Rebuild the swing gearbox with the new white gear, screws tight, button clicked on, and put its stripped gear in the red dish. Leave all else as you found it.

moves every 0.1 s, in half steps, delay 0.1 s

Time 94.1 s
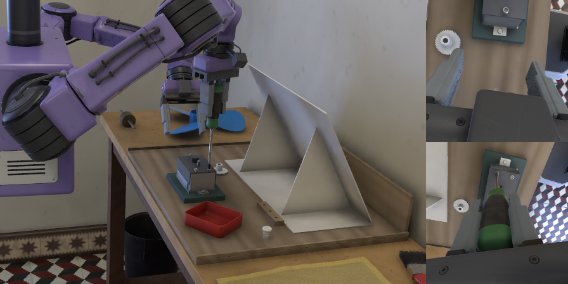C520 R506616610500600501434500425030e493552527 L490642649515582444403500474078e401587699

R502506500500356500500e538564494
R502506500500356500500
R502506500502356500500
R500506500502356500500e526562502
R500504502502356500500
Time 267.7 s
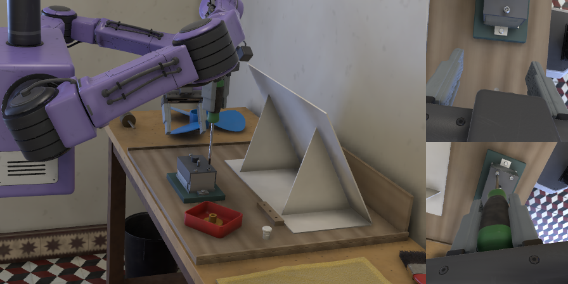C520 R506613610500600500443500418030e500564526 L491642649515582445403500475078e401589699

R500502502502360500500e519560506
R498502501502358500500
R498502500500358500500e513566515
R500502500500358500500
R500502502500360500500
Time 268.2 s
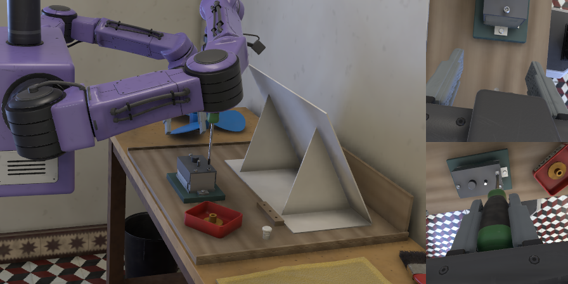C520 R506613610499600501544501410030e504577528 L491642649515582445403500475078e401589699

R500502502500360500500
R498502501502360500500e501532513
R498502500502358500500e501520506
R498502500502360500500
R499502498500366500500
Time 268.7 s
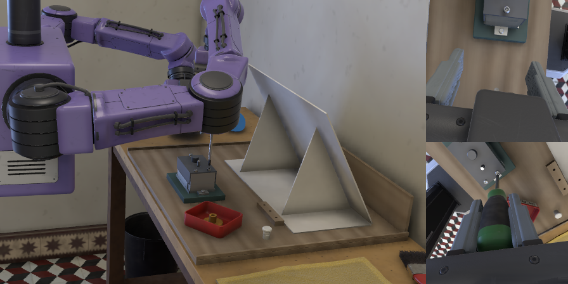C520 R506613610499600500600501496030e504586531 L491642649515582445403500475078e401589699

R498502500500406500500
hold
R498500500500488500500
hold
hold
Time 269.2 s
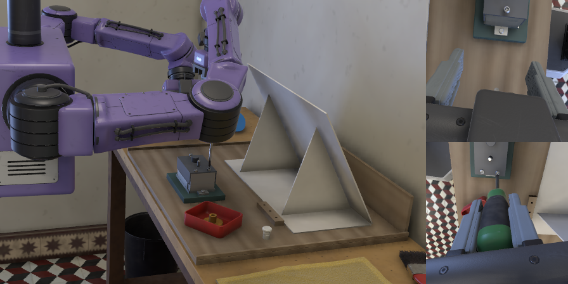C520 R506614610499600500583501555030e504590533 L491642649515582445403500475078e401589699

R500500500
R500504500499500498500
R500512500
R500518500499508498500
R500514500500548500500e502500492
R502510500502594500500e504482484
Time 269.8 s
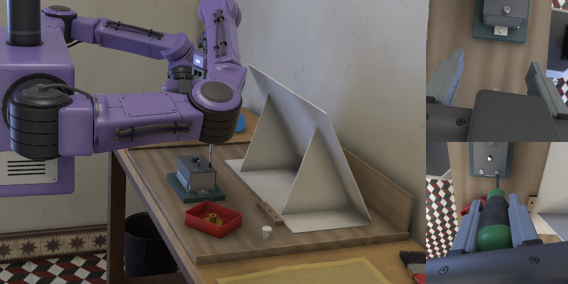C520 R506615610500600499584500555030e504591533 L490642649515582445403500475078e401589699

R502512500501630502500e504466482
R504512501501642502500e503454480
R504512501500644502500e499450477
R502512500500644502500e496446481
R502512500500644502500e494446482
